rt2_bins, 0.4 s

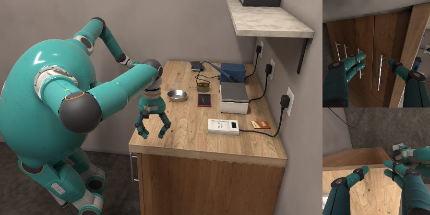R 374 -289 227, 1 -1 -100, -96 29 -1, 35, tips 0 -26 145, 12 25 146, -12 26 146. L 423 642 67, 81 -22 -55, 53 -14 84, 50, tips 0 34 145, 12 -32 147, -12 -33 146. Base. Camera 322 -1080 757, 9 88 -47, 99 -11 -1

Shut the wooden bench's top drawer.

1 128 128 128 128 128 128 186 128 128 128 128 128 128 128 128 128 128 128 128 128 128 128 154 128 128 128 128 128 128 128 128 128 128 128 128
